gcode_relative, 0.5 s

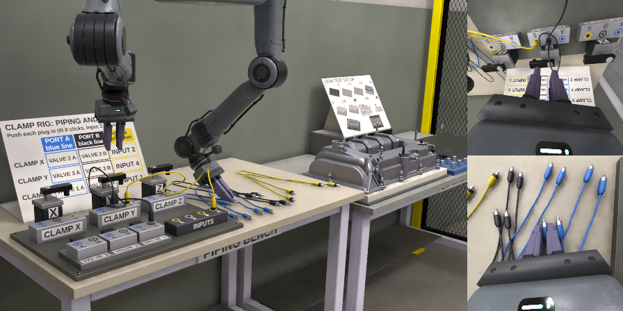R 115 -195 19, -67 -23 -71, -33 94 0, 12. L 183 173 226, 21 -7 -97, 31 95 0, 20. Base. Camera -1073 972 537, 69 -69 -22, -70 -71 2

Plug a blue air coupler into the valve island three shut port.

T1 G91 G1 X0.1 Y1.5 Z35.3 A2.2 B-5.3 C0.4 S0.0
